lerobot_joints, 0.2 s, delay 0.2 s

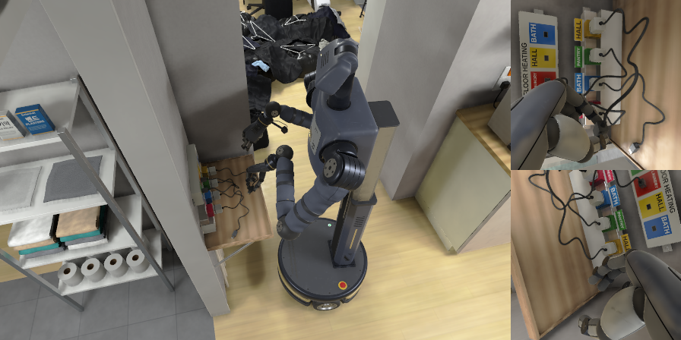R joints -22 12 12 140 28 -78 -47, 364 -267 165, 25 -27 -93, 73 68 0, 42, tips 15 18 124, 24 76 126, 6 75 125, -10 40 66, -21 39 60. L joints 31 8 -84 115 -22 -112 30, 372 -10 163, 33 54 -77, -86 52 0, 4, tips 15 -35 124, 16 -62 126, 7 -45 63, -10 -42 56, -22 -41 51. Torso joints 846. Base. Camera 331 887 1385, 1 -63 -78, -100 5 -6
{"right_j1.pos": -21.8, "right_j2.pos": 11.7, "right_j3.pos": 12.2, "right_j4.pos": 139.6, "right_j5.pos": 27.8, "right_j6.pos": -78.3, "right_j7.pos": -47.4, "right_grip.pos": 44, "right_thumb_x.pos": 14.9, "right_thumb_y.pos": 18.3, "right_thumb_z.pos": 124.0, "right_index_x.pos": 23.8, "right_index_y.pos": 75.9, "right_index_z.pos": 125.7, "right_middle_x.pos": 6.0, "right_middle_y.pos": 75.2, "right_middle_z.pos": 125.1, "right_ring_x.pos": -10.0, "right_ring_y.pos": 40.4, "right_ring_z.pos": 66.1, "right_little_x.pos": -21.1, "right_little_y.pos": 39.5, "right_little_z.pos": 59.5, "left_j1.pos": 30.7, "left_j2.pos": 7.5, "left_j3.pos": -84.4, "left_j4.pos": 115.5, "left_j5.pos": -22.1, "left_j6.pos": -111.7, "left_j7.pos": 29.9, "left_grip.pos": 4, "left_thumb_x.pos": 14.6, "left_thumb_y.pos": -34.8, "left_thumb_z.pos": 124.3, "left_index_x.pos": 15.8, "left_index_y.pos": -61.8, "left_index_z.pos": 125.6, "left_middle_x.pos": 6.7, "left_middle_y.pos": -45.0, "left_middle_z.pos": 62.6, "left_ring_x.pos": -9.7, "left_ring_y.pos": -41.7, "left_ring_z.pos": 56.4, "left_little_x.pos": -21.8, "left_little_y.pos": -41.4, "left_little_z.pos": 51.1, "t1.pos": 845.9, "forward.pos": 0.0, "left.pos": 0.0, "turn_left.pos": 0.0}

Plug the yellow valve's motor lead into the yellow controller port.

{"right_j1.pos": -21.8, "right_j2.pos": 11.6, "right_j3.pos": 12.2, "right_j4.pos": 139.5, "right_j5.pos": 27.8, "right_j6.pos": -78.3, "right_j7.pos": -47.4, "right_grip.pos": 44, "right_thumb_x.pos": 15.5, "right_thumb_y.pos": 18.2, "right_thumb_z.pos": 124.0, "right_index_x.pos": 23.9, "right_index_y.pos": 75.7, "right_index_z.pos": 125.7, "right_middle_x.pos": 5.9, "right_middle_y.pos": 74.5, "right_middle_z.pos": 125.0, "right_ring_x.pos": -10.0, "right_ring_y.pos": 40.5, "right_ring_z.pos": 66.1, "right_little_x.pos": -21.2, "right_little_y.pos": 39.5, "right_little_z.pos": 59.2, "left_j1.pos": 38.6, "left_j2.pos": 5.9, "left_j3.pos": -80.0, "left_j4.pos": 119.2, "left_j5.pos": -10.5, "left_j6.pos": -103.9, "left_j7.pos": 16.6, "left_grip.pos": 0, "left_thumb_x.pos": 16.4, "left_thumb_y.pos": -45.8, "left_thumb_z.pos": 121.3, "left_index_x.pos": 17.3, "left_index_y.pos": -50.8, "left_index_z.pos": 122.5, "left_middle_x.pos": 6.7, "left_middle_y.pos": -45.0, "left_middle_z.pos": 62.2, "left_ring_x.pos": -10.6, "left_ring_y.pos": -42.8, "left_ring_z.pos": 55.8, "left_little_x.pos": -21.4, "left_little_y.pos": -41.3, "left_little_z.pos": 51.2, "t1.pos": 846.1, "forward.pos": 0.0, "left.pos": 0.0, "turn_left.pos": 0.0}
